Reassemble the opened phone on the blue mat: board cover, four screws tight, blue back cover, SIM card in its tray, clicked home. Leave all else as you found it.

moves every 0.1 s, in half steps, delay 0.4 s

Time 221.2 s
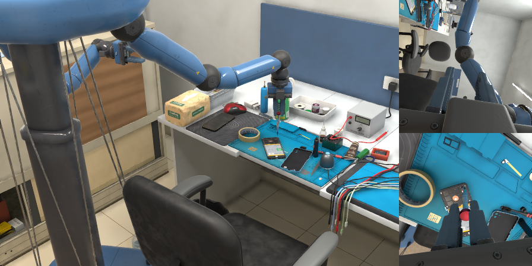C529 R571725687500600500599500513016e500666651 L435668719586501449500400499034e352685678

R501500504500394500500
R501500504500394500500
R500498503500396500500
R499498501500396500500
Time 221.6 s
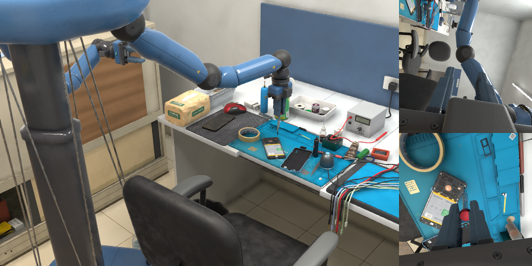C529 R572725688500600500560500580016e501665651 L435668719586501448500400499034e352685678

R497500503500396500500
R497500503500394500500
R496500501500394500500
R497498500500396500500
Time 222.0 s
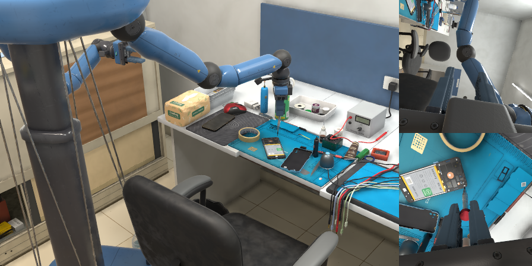C529 R572725689500600500485500599016e501664651 L435668719586501449500400499034e352685678

R497498500500396500500
R497498500500396500500
R496500499500394500500
R496500499500394500500
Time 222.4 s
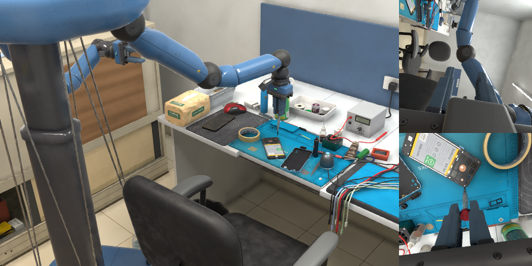C529 R571725689500600500418500558016e501665651 L435668719586501448500400499034e352685678

R496500499500396500500
R499498499500396500500
R499498499500396500500
R497498494501396499500
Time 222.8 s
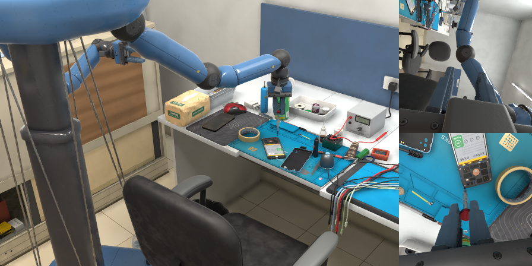C529 R570725689500600500402500482016e500665651 L435668719586501448500400499034e352685678

R497500494501396499500
R499500496500394500500
R501500496500402500500
R501500499500440500500
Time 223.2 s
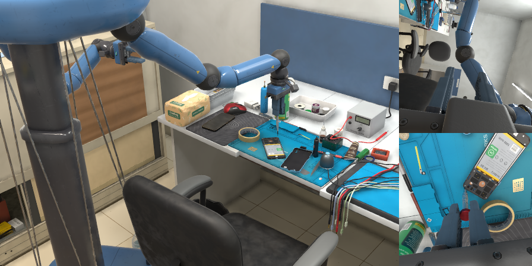C529 R570725689500600500444500417016e499666651 L435668719586501449500400499034e352685678

hold
R500498500500496500500
hold
hold
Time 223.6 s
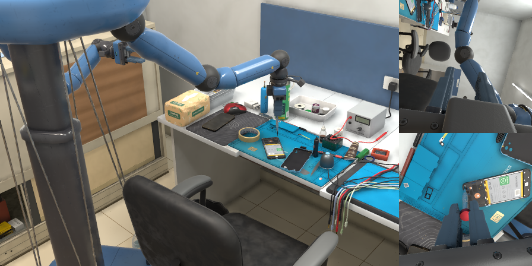C529 R570725688500600500514500401016e499667650 L435668719586501448500400499034e352685678

R499504499
R497508497
R499512499
R500512500
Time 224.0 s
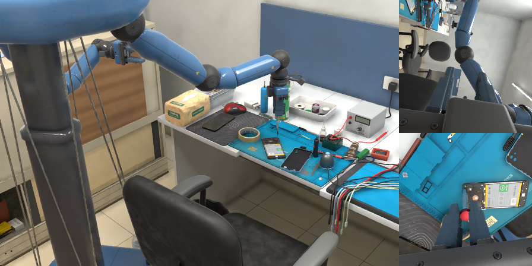C529 R570725688500600500518500402016e500666650 L435668719586501448500400499034e352685678

hold
hold
hold
hold
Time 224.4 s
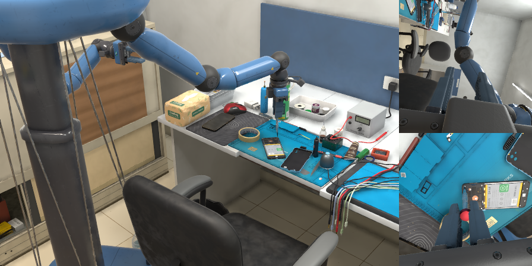C529 R570727688500600500518500402016e499666650 L435668719586501448500400499034e352685678

hold
hold
hold
hold
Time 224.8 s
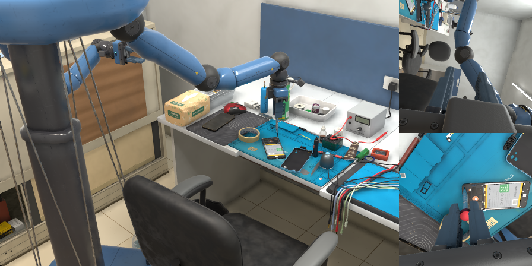C529 R570727688500600500518500402016e499667650 L435668719586501449500400499034e352685678

hold
hold
hold
hold
hold
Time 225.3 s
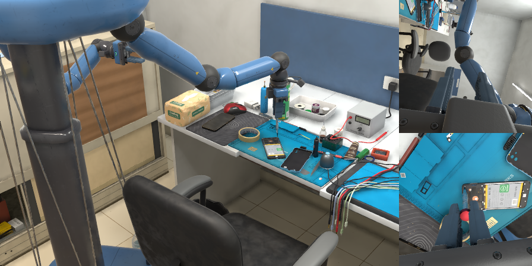C529 R570727688500600500518500402016e499667650 L435668719586501449500400499034e352685678

hold
hold
R500508500500538500500
R499508501500578500500
